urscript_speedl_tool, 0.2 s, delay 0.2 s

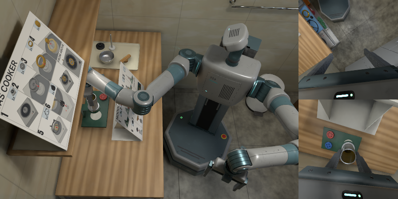R -293 1303 838, 0 100 0, 11 0 -99, 57. L 360 1158 328, 0 100 0, 89 0 -45, 128. Base. Camera 1505, 3 84 54, 100 -4 0

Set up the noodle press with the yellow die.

speedl(in_tool([0.002, 0.001, -0.001, 0.00, 0.00, 0.04]), a=5) # right
rq_move(114) # right
speedl(in_tool([0.001, 0.002, 0.000, 0.00, 0.00, 0.00]), a=5) # left
rq_move(0) # left
set_base([0.000, 0.000, 0.00])
